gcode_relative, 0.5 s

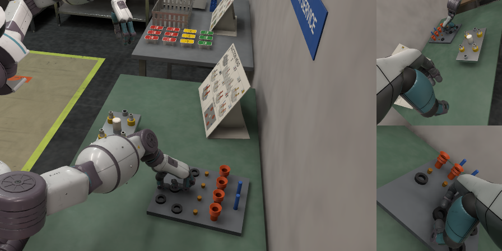R 792 -35 17, 0 0 -100, 100 9 0, 17, tips 24 31 133, 26 83 135, 8 55 91. L 452 578 303, 0 0 -100, -71 71 0, 50, tips 21 -23 153, 30 -93 155, 6 -94 154. Base. Camera 888 -952 981, -6 81 -59, 99 12 6

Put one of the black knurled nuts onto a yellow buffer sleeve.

T1 G91 G1 X-6.6 Y5.3 Z33.3 A0.1 B0.0 C1.5 S1.1
T1 M100 (thumb) 0.1 2.2 0.3
T1 M100 (index) 0.8 -3.6 0.1
T1 M100 (middle) 0.0 0.7 -5.9
T2 G91 G1 X0.0 Y0.0 Z0.0 A0.0 B0.0 C0.0 S49.3
